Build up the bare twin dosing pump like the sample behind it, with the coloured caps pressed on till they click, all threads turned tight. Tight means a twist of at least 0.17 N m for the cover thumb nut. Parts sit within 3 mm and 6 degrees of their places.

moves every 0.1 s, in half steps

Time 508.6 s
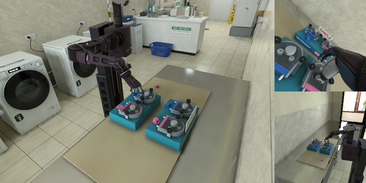C533 R498631453500600499586500449040t513513604i520565605m505566605r492534555l482533550e413575478

R562520628502418499500
R564520630502418499500
R564522630502418499500
R561522626502418499500
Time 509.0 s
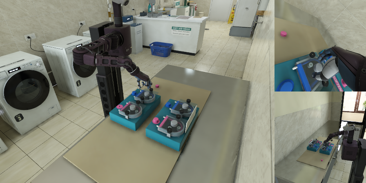C533 R510634478500600500600500503040t513513604i520565605m505566605r492534555l482533550e422578473

R562520628502418499500
R562520628500418500500
R562520628500418500500
R561520626502418499500
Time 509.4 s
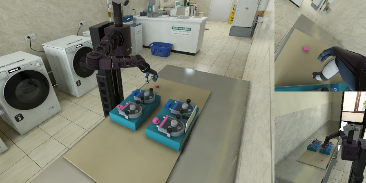C533 R522639503500600499582500557040t513513604i520565605m505566605r492534555l482533550e443585468

R561522625502420499500
R553532610500426500500
R541546590500434500500
R524554558500450500500e577534523
